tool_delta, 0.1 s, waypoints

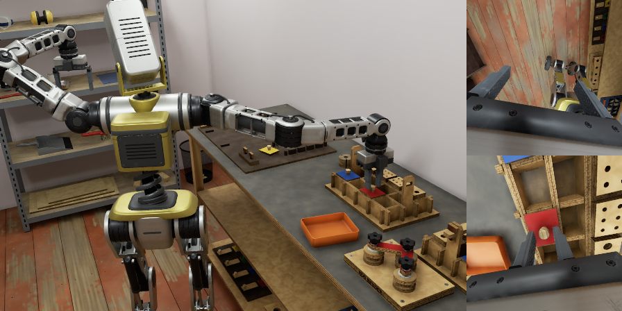R 420 767 1434, -1 100 0, 93 1 37, 30. L -634 493 1820, 0 100 0, 100 0 1, 110. Base. Camera 1713, -2 41 91, 100 6 0

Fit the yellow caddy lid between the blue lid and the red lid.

R505498481499500500500 L501500500 B500500500
